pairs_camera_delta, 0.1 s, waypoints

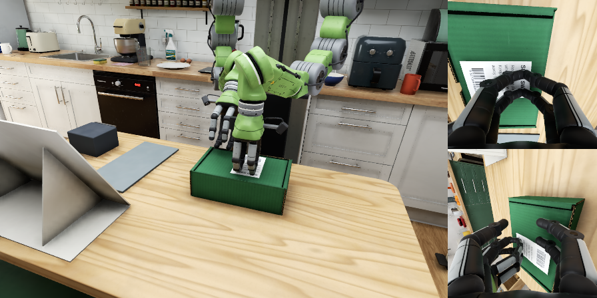R -8 -23 778, -22 93 -30, 19 35 92, 46, tips 19 -31 147, 18 31 147, -18 31 146, -18 -31 147. L 57 51 717, -4 92 40, -29 37 -88, 0, tips 19 6 144, 18 -4 144, -18 -5 144, -18 5 144. Base. Camera 1309, 3 -90 -44

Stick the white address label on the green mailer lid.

R: position x=-13 y=+31 z=-4 rotation rx=-0.5 ry=-0.3 rz=+0.5 grip=+1 thumb thumb_x=+0 thumb_y=+0 thumb_z=+0 index index_x=+0 index_y=+0 index_z=+0 middle middle_x=+0 middle_y=+0 middle_z=+0 | L: position x=+2 y=+7 z=+5 rotation rx=+0.8 ry=+0.0 rz=+0.0 grip=+1 thumb thumb_x=+0 thumb_y=-19 thumb_z=-10 index index_x=+0 index_y=+28 index_z=-17 middle middle_x=+0 middle_y=+27 middle_z=-16 ring ring_x=+0 ring_y=-27 ring_z=-17 | base forward=+0 left=+1 turn_left=+0.0
